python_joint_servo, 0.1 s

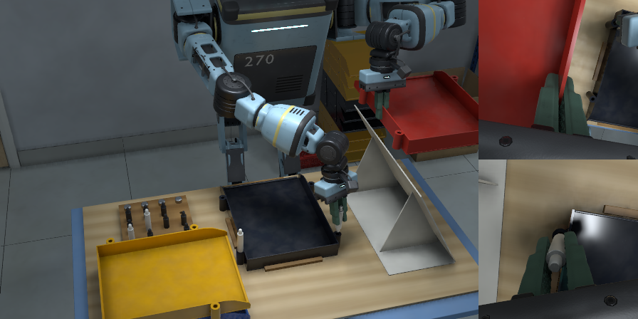R joints 97 -4 -95 44 -101 67 -150, 629 32 112, 24 10 -97, 37 -93 0, 15. L joints 127 40 -96 106 94 -86 66, 497 177 337, 26 0 -97, 0 -100 0, 3. Torso joints 481. Base. Camera 1759 -515 1240, -77 19 -60, 23 97 0
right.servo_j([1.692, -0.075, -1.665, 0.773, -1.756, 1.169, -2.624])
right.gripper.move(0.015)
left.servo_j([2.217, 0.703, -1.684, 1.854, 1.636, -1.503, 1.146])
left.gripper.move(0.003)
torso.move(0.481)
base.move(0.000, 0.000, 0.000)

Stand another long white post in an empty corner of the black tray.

right.servo_j([1.680, -0.084, -1.663, 0.746, -1.750, 1.163, -2.643])
right.gripper.move(0.000)
left.servo_j([2.221, 0.696, -1.686, 1.852, 1.634, -1.512, 1.147])
left.gripper.move(0.000)
